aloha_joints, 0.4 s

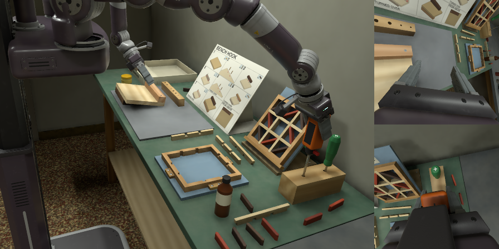R joints 30 75 10 42 30 29 -53, 652 -468 224, 50 -1 -87, -1 -100 1, 46. L joints 35 34 75 68 -90 -44 -135, 386 229 150, 43 -54 -72, -31 -84 45, 75. Torso joints 909. Base. Camera -48 -1054 637, 39 80 -45, 91 -41 6
[0.616, 0.594, 1.301, 1.187, -1.578, -0.762, -2.352, 0.80, 0.524, 1.308, 0.167, 0.741, 0.521, 0.512, -0.923, 0.49, 0.909, 0.000, 0.000, 0.000]

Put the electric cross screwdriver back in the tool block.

[0.616, 0.595, 1.301, 1.187, -1.579, -0.762, -2.352, 0.80, 0.525, 1.370, 0.159, 0.696, 0.528, 0.505, -0.933, 0.39, 0.909, 0.000, 0.000, 0.000]
